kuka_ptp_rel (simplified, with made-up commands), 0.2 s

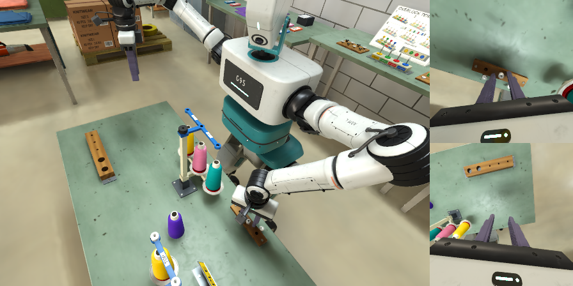R joints 146 54 -125 101 -58 98 59, 409 -309 1048, 0 0 -100, -34 -94 0, 40. L joints -40 129 8 135 -83 43 -94, 268 290 758, -12 -7 -99, 51 -86 0, 33. Torso joints 275. Base. Camera 610 525 1499, -42 -58 -70, -84 53 6

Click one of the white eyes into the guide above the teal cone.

L: PTP_REL {A1 0.05, A2 0.33, A3 -0.23, A4 -0.01, A5 0.16, A6 -0.38, A7 -0.08}
L: GRIP(0.0)
